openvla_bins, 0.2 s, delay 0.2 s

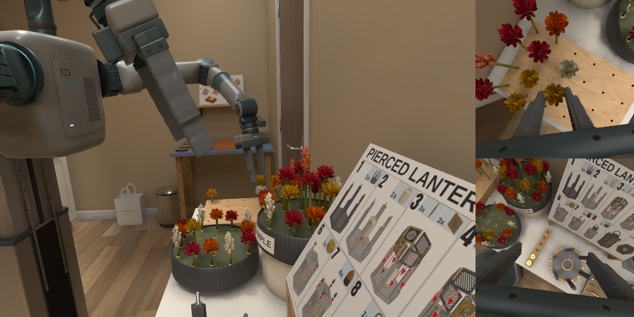R -68 -30 399, 40 85 34, 37 19 -91, 128. L 77 71 1074, 18 98 6, -78 18 -59, 38. Base. Camera 475, -5 -97 -23

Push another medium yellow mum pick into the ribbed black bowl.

128 128 128 128 128 128 255 123 96 108 128 128 128 64 128 128 128
